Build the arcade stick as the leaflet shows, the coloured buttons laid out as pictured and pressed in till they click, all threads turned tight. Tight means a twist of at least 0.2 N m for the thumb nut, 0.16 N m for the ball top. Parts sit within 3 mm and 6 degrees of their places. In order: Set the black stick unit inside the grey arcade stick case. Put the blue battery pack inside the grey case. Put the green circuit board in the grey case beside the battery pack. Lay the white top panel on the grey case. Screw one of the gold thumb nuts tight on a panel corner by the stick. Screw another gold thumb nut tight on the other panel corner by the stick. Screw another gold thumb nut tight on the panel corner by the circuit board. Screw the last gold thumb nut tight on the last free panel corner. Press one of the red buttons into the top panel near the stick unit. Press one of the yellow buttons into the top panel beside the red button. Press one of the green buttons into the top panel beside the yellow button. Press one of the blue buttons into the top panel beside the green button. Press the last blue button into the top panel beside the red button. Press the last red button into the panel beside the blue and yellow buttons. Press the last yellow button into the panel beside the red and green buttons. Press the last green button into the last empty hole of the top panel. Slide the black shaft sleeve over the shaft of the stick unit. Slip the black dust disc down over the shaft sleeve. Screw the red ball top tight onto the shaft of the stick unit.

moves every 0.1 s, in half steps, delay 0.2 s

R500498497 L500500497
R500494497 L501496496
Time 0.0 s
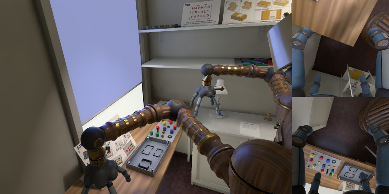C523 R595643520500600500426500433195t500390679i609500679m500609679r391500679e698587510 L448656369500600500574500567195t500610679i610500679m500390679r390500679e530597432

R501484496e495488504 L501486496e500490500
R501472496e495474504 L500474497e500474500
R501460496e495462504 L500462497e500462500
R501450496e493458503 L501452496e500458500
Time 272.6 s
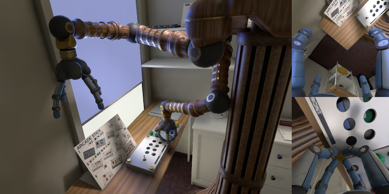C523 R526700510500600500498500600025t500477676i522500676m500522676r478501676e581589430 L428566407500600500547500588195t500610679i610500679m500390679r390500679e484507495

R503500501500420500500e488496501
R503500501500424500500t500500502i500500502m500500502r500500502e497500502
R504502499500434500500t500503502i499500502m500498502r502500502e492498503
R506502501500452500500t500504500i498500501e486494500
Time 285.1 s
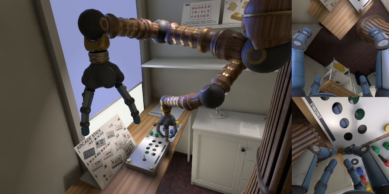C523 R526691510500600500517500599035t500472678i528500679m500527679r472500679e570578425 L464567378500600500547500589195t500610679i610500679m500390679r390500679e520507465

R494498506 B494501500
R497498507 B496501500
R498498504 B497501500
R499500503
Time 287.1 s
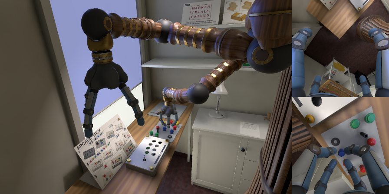C523 R534688546500600499517501599036t500472678i528500679m500528679r472500679e562584451 L467567375500600500547500589195t500610679i610500679m500390679r390500679e522507463

R524500600e488510590
R525500597e491508590
R524500590e495506585
R521500580e501506579
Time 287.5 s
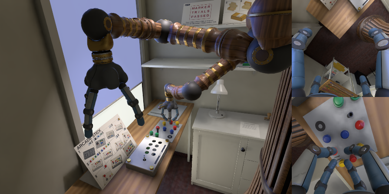C523 R539688568500600499517501599036t500472678i528500679m500528679r472500679e559587470 L467567375500600500547500589195t500610679i610500679m500390679r390500679e522507462

R514510556e503506558
R509518530
R505512511
hold
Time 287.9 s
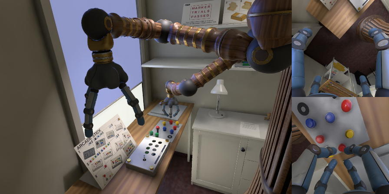C523 R543690585500600499517501599036t500472678i528500679m500528679r472500679e558588487 L467566376500600500547500589195t500610679i610500679m500390679r390500679e523507462

hold
hold
hold
R503500501
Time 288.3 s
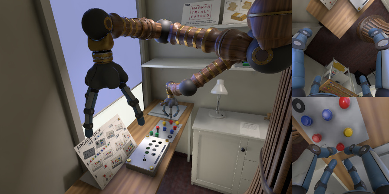C523 R544691587500600500517500599036t500472678i528500679m500528679r472500679e559589488 L467566375500600500547500589195t500610679i610500679m500390679r390500679e523507463

Re509512503
Re526534499
Re538548499
Re543550502
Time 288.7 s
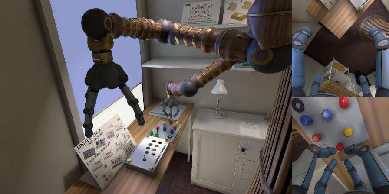C523 R544691587500600500517500599036t500472678i528500679m500528679r472500679e560590488 L467567375500600500547500589195t500610679i610500679m500390679r390500679e523507463

Re543546507
Re543544510
Re544542511
Re543540514
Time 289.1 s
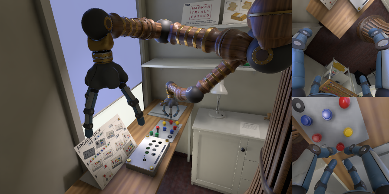C523 R544691587501600500517500599036t500472678i528500679m500528679r472500679e569601487 L467566375500600500547500589195t500610679i610500679m500390679r390500679e523507463

Re543538517
Re544536519
R503498501e542532520
Re541528521
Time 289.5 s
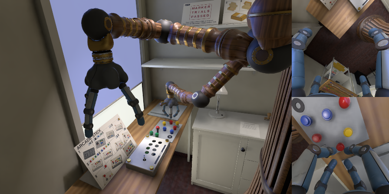C523 R544691587501600500517500599036t500472678i528500679m500528679r472500679e578610489 L467567375500600500547500589195t500610679i610500679m500390679r390500679e523507463

Re539524522
Re537522523
Re536520524
Re534518525
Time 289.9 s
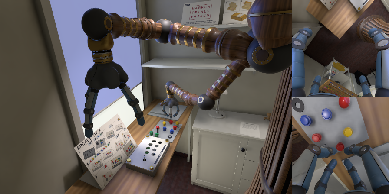C523 R544691587501600500517500599036t500472678i528500679m500528679r472500679e588617492 L467566375500600500547500589195t500610679i610500679m500390679r390500679e523507463

Re533514524
Re527512523
hold
hold
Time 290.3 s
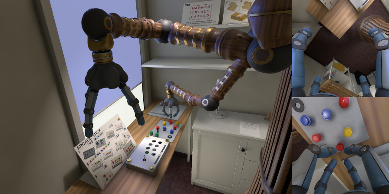C523 R544691587501600500517500599036t500472678i528500679m500528679r472500679e597622497 L467566375500600500547500589195t500610679i610500679m500390679r390500679e523507463

R501498497
hold
hold
R503510498500490500500
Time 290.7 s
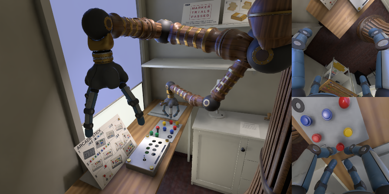C523 R544691587500600500517500599036t500472678i528500679m500528679r472500679e599623498 L467566375500600500547500589195t500610679i610500679m500390679r390500679e523507463

R503524498500480500500
R503532501500478500500
R500532500501480502500
R501520497501488502500
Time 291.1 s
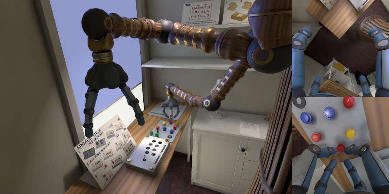C523 R544695587500600500508500600036t500472678i528500679m500528679r472500679e600623499 L467566375500600500547500589195t500610679i610500679m500390679r390500679e523507463

hold
R503498498
hold
hold
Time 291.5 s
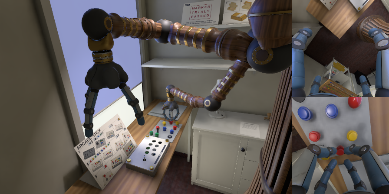C523 R544699587500600500500500600036t500472678i528500679m500528679r472500679e601624499 L467566376500600500547500589195t500610679i610500679m500390679r390500679e523507463

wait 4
R501510497500498500500
R499524496
R501528497500500500500
R502524499
